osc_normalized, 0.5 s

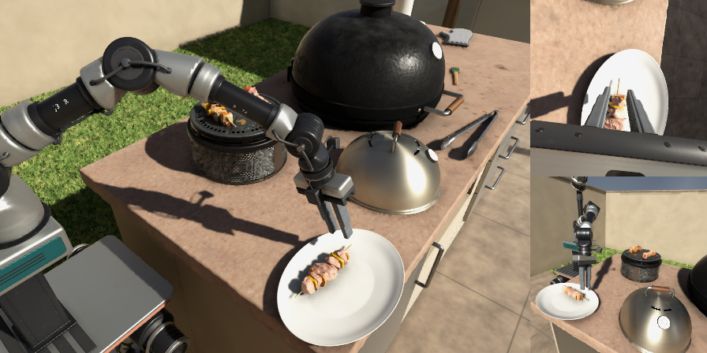R 530 -529 90, 21 -30 -93, -6 -95 29, 31. Camera -66 -810 743, 60 52 -61, 65 -76 -1

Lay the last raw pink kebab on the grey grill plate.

[0.054, -0.085, -0.265, 0.000, 0.000, 0.000, 0.77]
